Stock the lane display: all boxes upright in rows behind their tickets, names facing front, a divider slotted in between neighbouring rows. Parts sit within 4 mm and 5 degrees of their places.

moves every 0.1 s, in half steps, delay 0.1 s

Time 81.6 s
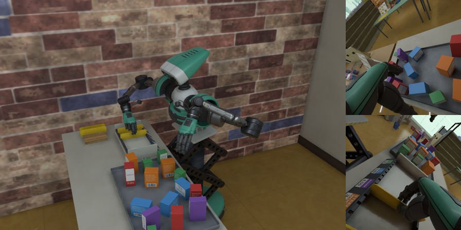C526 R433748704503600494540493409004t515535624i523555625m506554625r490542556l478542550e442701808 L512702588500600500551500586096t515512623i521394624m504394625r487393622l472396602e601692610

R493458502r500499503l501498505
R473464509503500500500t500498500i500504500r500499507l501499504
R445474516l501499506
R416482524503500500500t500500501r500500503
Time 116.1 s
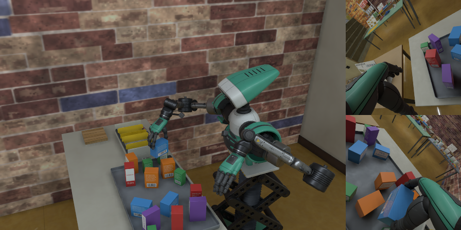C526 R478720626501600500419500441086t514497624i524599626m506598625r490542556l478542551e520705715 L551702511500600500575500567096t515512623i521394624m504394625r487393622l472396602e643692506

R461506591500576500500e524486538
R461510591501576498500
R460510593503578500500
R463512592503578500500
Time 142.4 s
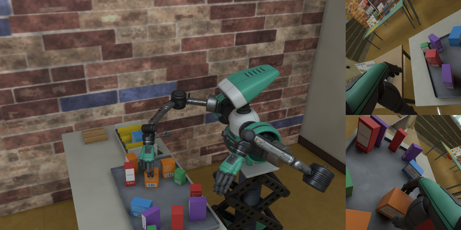C526 R469744591500600500496500400062t515508624i524585625m507585625r490540566l478539560e508685688 L551702511500600500575500567096t515512623i521394624m504394625r487393622l472396602e643692506

hold
hold
R500498500
hold
hold
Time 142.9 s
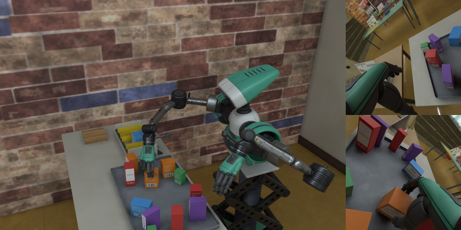C526 R469744591500600500496500400062t515508624i524585625m507585625r490540566l478539560e508684688 L551702511500600500575500567096t515512623i521394624m504394625r487393622l472396602e643692506

R499496502
hold
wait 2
Rt500504500i500497500m500497500
Rt500506500i500495500m500495500
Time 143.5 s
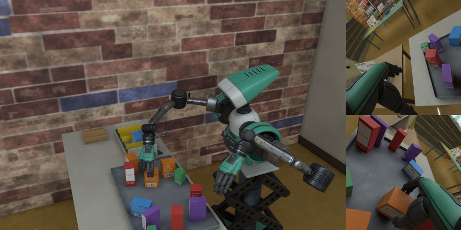C526 R469743591500600500496500400061t515509624i524585625m507585625r490540566l478539560e508684688 L551702511500600500575500567096t515512623i521394624m504394625r487393622l472396602e643692506

Ri500495500
Rt500505500i500495500m500495500
Rt500504500i500495500m500495500
Rt500504500i500495500m500495500
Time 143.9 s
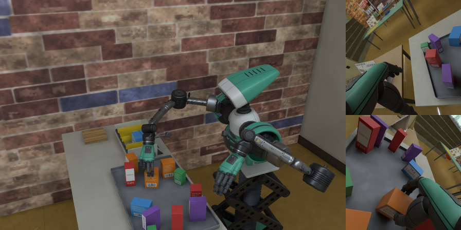C526 R469743591500600500496500400048t515515624i524578625m507578625r490540566l478539560e508684688 L551702511500600500575500567096t515512623i521394624m504394625r487393622l472396602e643692506

Rt501500500i500499500m499500500
Rt501507500i499498500m500498500r500500499l501500499
Rt501514498i499495499m500495499r500500497l501500497
Rt501518497i499492499m500493498
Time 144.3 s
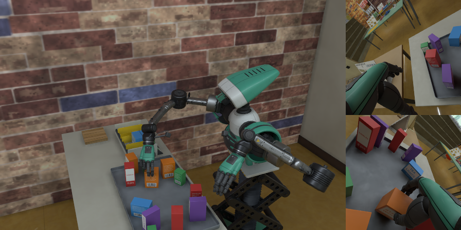C526 R469743591500600500496500400047t515516624i524578626m506578625r490540565l479539559e508684688 L551702511500600500575500567096t515512623i521394624m504394625r487393622l472396602e643692506

R500496500t501516497r500500497l501500497
R499474504500502500500t501517497i499489499m500490498r500500497l501501497
R498446513500504500500r500500497
R493416532500508500500r500500497l500500498
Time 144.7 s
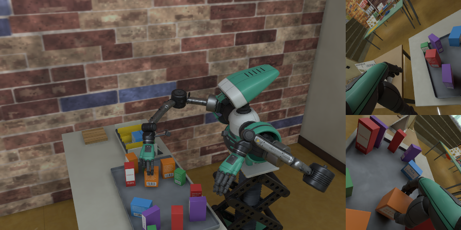C526 R469740591500600500495500400045t515517624i524577626m507577625r490540561l479539555e508684688 L551702510500600500575500567096t515512623i521394624m504394625r487393622l472396602e643692506

R490398550500512500500r500500497l500500498e519452545
R487392560500516500500e522448547
R487398560500516500500e525454547
R487426560500516500500r499501498l500501499
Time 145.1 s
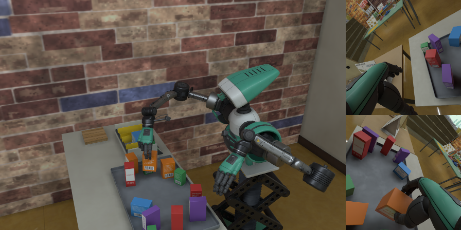C526 R467718603499600500485499401045t515517624i524577626m507577625r491540558l479540553e512673698 L552702511500600500575500567096t515512623i521394624m504394625r487393622l472396602e643692506

R486452562500516500500
R480480585501522498500
R475490609501528498500r500502499l500501499e537502573
R472494627501532498500e545506579
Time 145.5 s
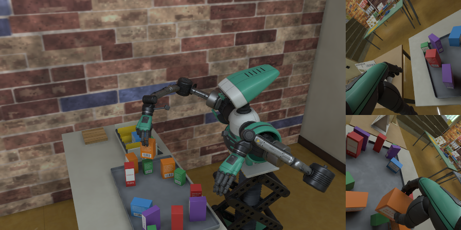C526 R463712620499600500470499405045t515517624i524577626m507577625r490541557l478541552e518672710 L551702510500600500575500567096t515512623i521394624m504394625r487393622l472396602e643691506

R471494631500534500500e549506575
R471496634500534500500e551514572
R471494631500534500500e552516564
R470496633501534498500e549516555
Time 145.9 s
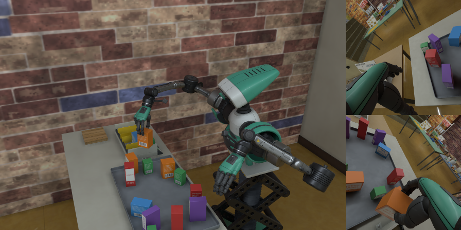C526 R457711647499600499448499415045t515517624i524577626m507577625r490543556l478541551e529674725 L551702511500600500575500567096t515512623i521394624m504394625r487393622l472396602e643691506

R470498633501534498500e548514546
R470498633501534498500
R470500633502534501500
R470500633502534501500
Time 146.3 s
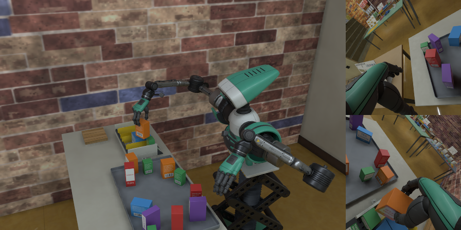C526 R451711674500600499429499430045t515517624i524577626m507577625r490543556l478541551e538678734 L551702511500600500575500567096t515512623i521394624m504394625r487393622l472396602e643692506

R470504633502534501500
R471508631501534498500
R472512629501534498500e523506513
R473526618502532501500
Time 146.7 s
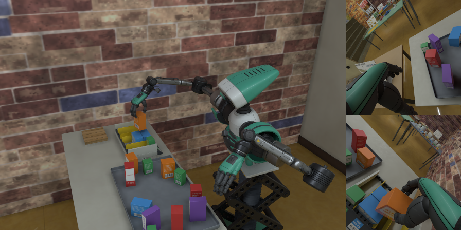C526 R446712698500600499416500446045t515517624i524577626m507577625r490543556l478541551e543681737 L552702511500600500575500567096t515512623i521394624m504394625r487393622l472396602e643692506

R477536600502526501500
R483542575503520500500
R488534552502514501500
R496520525
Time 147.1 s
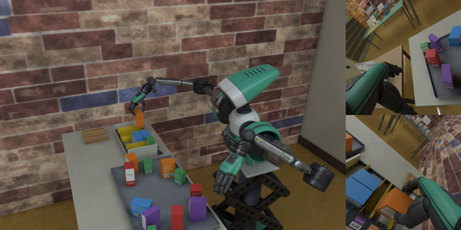C526 R442720718500600500407500463045t515517624i524577626m507577625r490543556l478541551e546683739 L551702511500600500575500567096t515512623i521394624m504394625r487393622l472396602e643691506

R500508507
hold
hold
hold
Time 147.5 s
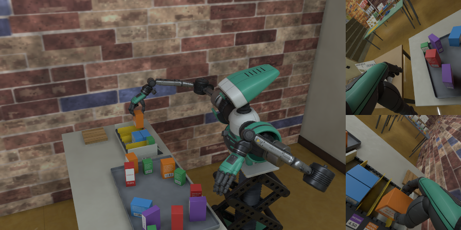C526 R442721719499600500407499463045t515517624i524577626m507577625r490543556l478541551e546684740 L551702511500600500575500567096t515512623i521394624m504394625r487393622l472396602e643691506

R500498500
R500502500
R501508498500500497500
R503522500t500518497i500491498m499491498
R503540500
R503552502
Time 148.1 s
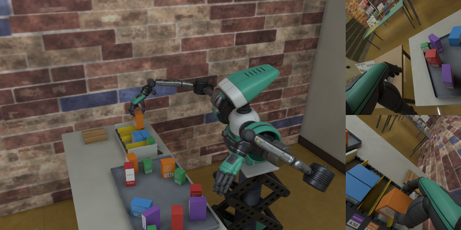C526 R442724718501600500407501463045t514517624i524577626m506577625r490543556l478541551e546685740 L551702511500600500575500567096t515512623i521394624m504394625r487393622l472396602e643691506

R503554500
R504548501
R504540501
R503526502
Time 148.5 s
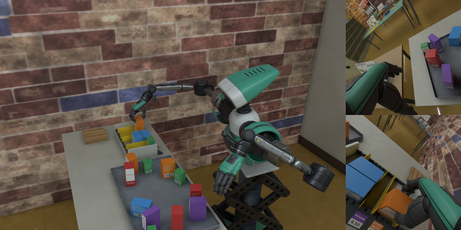C526 R442735719501600500407501463045t514517624i524576625m506577625r490543556l478541551e547687740 L551702511500600500575500567096t515512623i521394624m504394625r487393622l472396602e643691506

R503514500
hold
R502502501
hold
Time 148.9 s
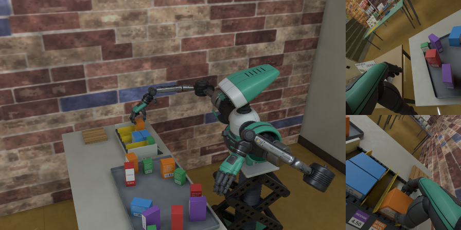C526 R443737719500600500407500463045t514517624i524577625m506577625r490543556l478541551e547687740 L552702510500600500575500567096t515512623i521394624m504394625r487393622l472396602e643691506

Rt501509499i500495500m500495499
Rt499500500i500499500m500499500
R500500500t500499500i500501500m500501500
Rt500499500i500502500m500502500
R500494500t500499500i500502500m500502500
R500484500t500497500i500503500m500503500
R501468498t501492500i500508500m500508500r500499502l500500502
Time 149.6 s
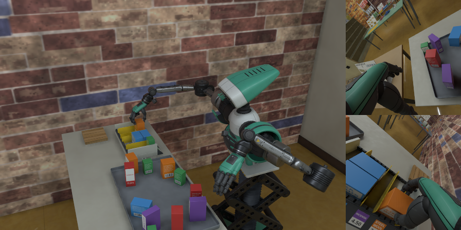C526 R443737719501600500407501463050t514515624i524579625m506580625r490543556l478541551e547687740 L551702511500600500575500567096t515512623i521394624m504394625r487393622l472396602e643691506

R504456495t501487500i500513500m500512500r500498506l500499503
R510456477t501486500i499514500m500514500l501498506
R522468449500502500500m500509500
R537480415r500500502l500500503
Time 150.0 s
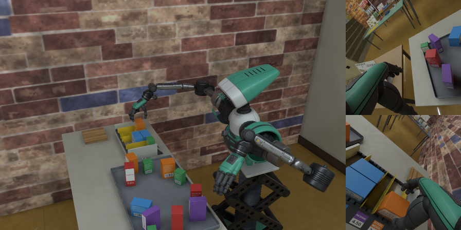C526 R444730717500600500407500463075t514502625i524592626m507592626r490541561l478540555e548686741 L551702511500600500575500567096t515512623i521394624m504394625r487393622l472396602e643691506

R552488389500504500500r500500502l500500502
R558496374r500500502l500500502
R561506370498504499500r500500502e498492499 Le499500502
R559510369498504499500r500500502
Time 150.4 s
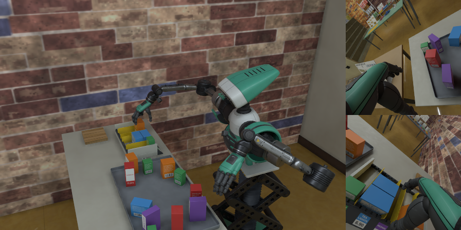C526 R453727696500600500406500466083t515498624i523596626m507596625r490540564l478539558e550687742 L552702511500600500575500567096t515512623i521394624m504394625r487393622l472396602e643691506

R559510369
R560512368500504500500
R561512370
R561510370498504499500e443470459
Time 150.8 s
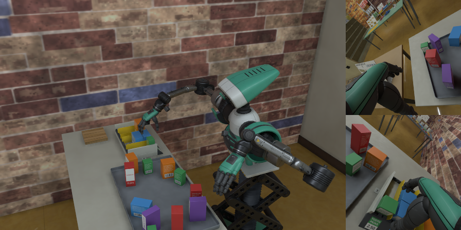C526 R464729670500600500405500468083t515498624i523596626m507596625r490540566l478540559e546684740 L551702511500600500575500567096t515512623i521394624m504394625r487393622l472396602e643691506

R561512370498504499500e434460448
R559510369498504499500e425460433
R561512370498504499500e422464418
R558510371498504499500e423464406
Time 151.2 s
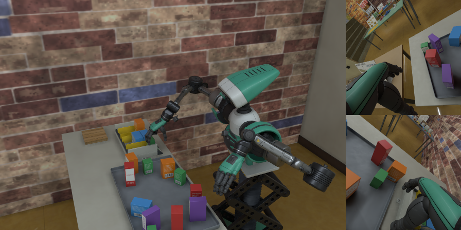C526 R478732640500600500404500471083t515498624i523596626m507596625r490540566l478540559e528676725 L552702511500600500575500567096t515512623i521394624m504394625r487393622l472396602e643692506

R557510375500504500500e427468394
R551510393e441480400
R539506419e460486420
R522502451e479490451
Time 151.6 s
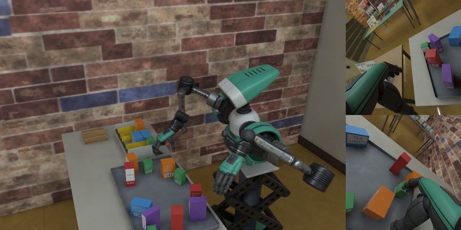C526 R489734616500600500404500473083t515498624i523596626m507596625r490540566l478540559e516670706 L551702510500600500575500567096t515512623i521394624m504394625r487393622l472396602e643692506

R510500480
R502500497
hold
R499500502500502500500
